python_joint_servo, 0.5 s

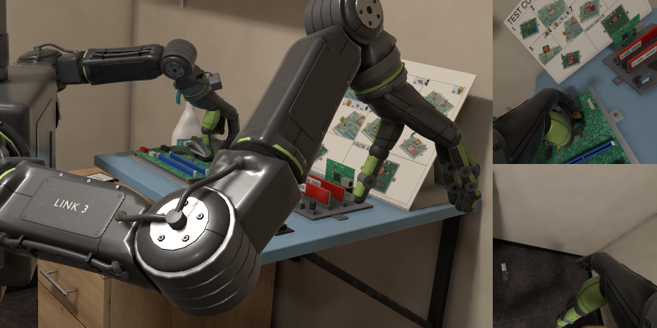R joints 91 43 -50 94 -115 104 -141, 538 -240 994, 0 0 -100, 100 0 0, 96, tips 15 -12 123, 21 106 124, 4 106 125, -13 107 122, -28 104 102. L joints 104 97 -93 117 64 -78 53, 395 497 834, -1 0 -100, -85 -52 0, 24, tips 15 -29 124, 25 -71 126, 5 -65 125, -10 -40 66, -22 -39 60. Torso joints 224. Base. Camera 230 -998 1253, 14 95 -28, 99 -13 7
right.servo_j([1.588, 0.746, -0.877, 1.638, -2.013, 1.812, -2.463])
right.gripper.move(0.096)
right.move_thumb(0.015, -0.012, 0.123)
right.move_index(0.021, 0.106, 0.124)
right.move_middle(0.004, 0.106, 0.125)
right.move_ring(-0.013, 0.107, 0.122)
right.move_little(-0.028, 0.104, 0.102)
left.servo_j([1.819, 1.688, -1.627, 2.050, 1.120, -1.362, 0.922])
left.gripper.move(0.024)
left.move_thumb(0.015, -0.029, 0.124)
left.move_index(0.025, -0.071, 0.126)
left.move_middle(0.005, -0.065, 0.125)
left.move_ring(-0.010, -0.040, 0.066)
left.move_little(-0.022, -0.039, 0.060)
torso.move(0.224)
base.move(0.000, 0.000, 0.000)

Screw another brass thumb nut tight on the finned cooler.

right.servo_j([1.589, 0.744, -0.878, 1.639, -2.014, 1.814, -2.461])
left.servo_j([1.795, 1.630, -1.622, 1.995, 1.079, -1.403, 1.044])
left.gripper.move(0.019)
left.move_thumb(0.015, -0.028, 0.125)
left.move_index(0.023, -0.063, 0.124)
left.move_middle(0.006, -0.065, 0.125)
left.move_little(-0.021, -0.039, 0.059)
base.move(0.000, 0.000, -0.003)
